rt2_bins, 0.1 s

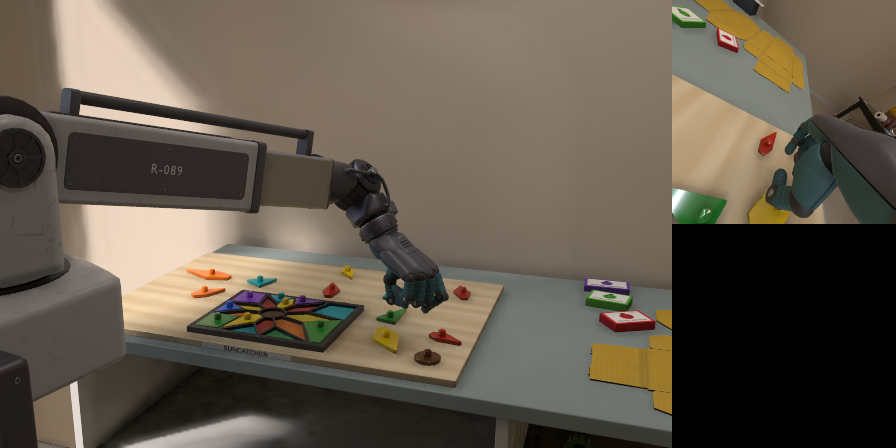R 642 -216 57, 0 1 -100, -11 -99 -1, 9, tips 18 28 104, 18 67 105, 6 36 86, -9 32 77, -18 31 68. Base. Camera -396 -684 489, 83 49 -24, 51 -86 0

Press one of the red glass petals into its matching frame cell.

0 131 119 127 127 129 120 231 128 128 128 128 128 128 128 128 128 128 128 128 128 128 128 128 128 128
